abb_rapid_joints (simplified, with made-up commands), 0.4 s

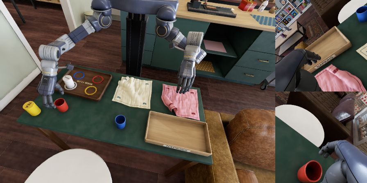R joints 44 68 -61 75 48 -74 19, 638 -284 94, 0 0 -100, 100 2 0, 76, tips 16 1 124, 24 91 125, 6 92 125, -10 41 66, -22 39 60. L joints 77 66 -54 115 64 -97 20, 433 342 170, 0 0 -100, -100 0 0, 96, tips 15 12 123, 21 -106 124, 4 -106 125, -13 -107 122, -28 -104 102. Torso joints 450. Base. Camera 964 166 670, -64 -6 -77, -18 98 8
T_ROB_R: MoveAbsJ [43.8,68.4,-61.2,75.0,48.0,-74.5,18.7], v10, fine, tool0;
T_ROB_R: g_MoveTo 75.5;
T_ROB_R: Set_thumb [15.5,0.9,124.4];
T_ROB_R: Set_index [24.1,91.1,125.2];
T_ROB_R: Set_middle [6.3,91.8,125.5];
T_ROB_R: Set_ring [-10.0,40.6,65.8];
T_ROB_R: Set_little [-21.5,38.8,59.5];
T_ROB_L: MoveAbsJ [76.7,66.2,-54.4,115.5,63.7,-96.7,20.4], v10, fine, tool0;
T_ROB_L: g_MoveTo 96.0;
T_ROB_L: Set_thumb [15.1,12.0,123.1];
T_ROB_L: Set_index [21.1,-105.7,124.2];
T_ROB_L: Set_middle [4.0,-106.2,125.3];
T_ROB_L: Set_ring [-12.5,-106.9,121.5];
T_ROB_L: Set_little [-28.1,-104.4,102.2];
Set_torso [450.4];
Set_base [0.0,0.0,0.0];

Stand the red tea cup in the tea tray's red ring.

T_ROB_R: MoveAbsJ [44.5,62.8,-63.2,74.1,44.2,-69.5,17.9], v150, fine, tool0;
T_ROB_R: g_MoveTo 60.0;
T_ROB_R: Set_thumb [15.0,8.7,124.3];
T_ROB_R: Set_index [24.0,81.6,125.2];
T_ROB_R: Set_middle [6.3,83.9,125.5];
T_ROB_R: Set_ring [-10.0,40.6,64.9];
T_ROB_R: Set_little [-21.3,38.8,59.6];
Set_base [0.0,-0.1,0.0];
